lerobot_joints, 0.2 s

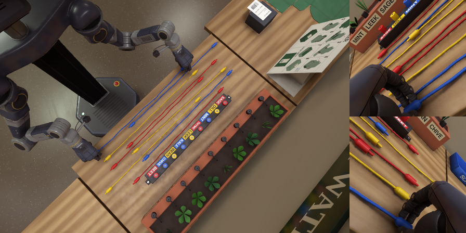R joints 67 32 -92 130 7 -95 36, 402 -174 872, 6 -9 -99, 100 0 6, 9, tips 14 35 124, 23 59 125, 6 58 125, -10 41 56, -22 41 51. L joints 89 28 -46 109 41 -90 -28, 392 453 873, 5 8 -100, -100 0 -5, 9, tips 15 -34 124, 24 -59 125, 6 -58 125, -10 -42 56, -22 -41 51. Torso joints 533. Base. Camera 690 60 1932, -13 16 -98, 71 70 2
{"right_j1.pos": 67.1, "right_j2.pos": 31.9, "right_j3.pos": -92.2, "right_j4.pos": 130.5, "right_j5.pos": 6.5, "right_j6.pos": -95.1, "right_j7.pos": 36.1, "right_grip.pos": 9, "right_thumb_x.pos": 14.4, "right_thumb_y.pos": 34.6, "right_thumb_z.pos": 124.3, "right_index_x.pos": 23.4, "right_index_y.pos": 58.8, "right_index_z.pos": 125.1, "right_middle_x.pos": 5.9, "right_middle_y.pos": 58.5, "right_middle_z.pos": 125.2, "right_ring_x.pos": -10.3, "right_ring_y.pos": 41.3, "right_ring_z.pos": 56.3, "right_little_x.pos": -21.8, "right_little_y.pos": 41.1, "right_little_z.pos": 50.9, "left_j1.pos": 89.1, "left_j2.pos": 27.8, "left_j3.pos": -45.8, "left_j4.pos": 109.1, "left_j5.pos": 40.8, "left_j6.pos": -89.6, "left_j7.pos": -27.8, "left_grip.pos": 10, "left_thumb_x.pos": 14.6, "left_thumb_y.pos": -34.5, "left_thumb_z.pos": 123.9, "left_index_x.pos": 24.1, "left_index_y.pos": -59.0, "left_index_z.pos": 125.2, "left_middle_x.pos": 6.0, "left_middle_y.pos": -58.3, "left_middle_z.pos": 125.1, "left_ring_x.pos": -10.1, "left_ring_y.pos": -42.2, "left_ring_z.pos": 56.2, "left_little_x.pos": -21.8, "left_little_y.pos": -40.8, "left_little_z.pos": 51.5, "t1.pos": 533.2, "forward.pos": 0.0, "left.pos": 0.0, "turn_left.pos": 0.0}

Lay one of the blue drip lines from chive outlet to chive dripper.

{"right_j1.pos": 56.8, "right_j2.pos": 36.2, "right_j3.pos": -80.7, "right_j4.pos": 131.1, "right_j5.pos": 11.6, "right_j6.pos": -101.2, "right_j7.pos": 37.7, "right_grip.pos": 0, "right_thumb_x.pos": 17.5, "right_thumb_y.pos": 54.7, "right_thumb_z.pos": 116.9, "right_index_x.pos": 21.9, "right_index_y.pos": 49.2, "right_index_z.pos": 121.6, "right_middle_x.pos": 5.3, "right_middle_y.pos": 49.8, "right_middle_z.pos": 120.8, "right_ring_x.pos": -10.2, "right_ring_y.pos": 43.2, "right_ring_z.pos": 55.4, "right_little_x.pos": -21.4, "right_little_y.pos": 41.2, "right_little_z.pos": 50.7, "left_j1.pos": 85.5, "left_j2.pos": 33.9, "left_j3.pos": -43.7, "left_j4.pos": 110.5, "left_j5.pos": 43.3, "left_j6.pos": -92.7, "left_j7.pos": -21.8, "left_grip.pos": 0, "left_thumb_x.pos": 16.7, "left_thumb_y.pos": -53.0, "left_thumb_z.pos": 117.0, "left_index_x.pos": 22.0, "left_index_y.pos": -50.3, "left_index_z.pos": 122.2, "left_middle_x.pos": 5.9, "left_middle_y.pos": -49.5, "left_middle_z.pos": 121.3, "left_ring_x.pos": -10.3, "left_ring_y.pos": -42.3, "left_ring_z.pos": 56.1, "left_little_x.pos": -21.1, "left_little_y.pos": -40.4, "left_little_z.pos": 51.8, "t1.pos": 533.2, "forward.pos": 0.0, "left.pos": 0.0, "turn_left.pos": 0.0}
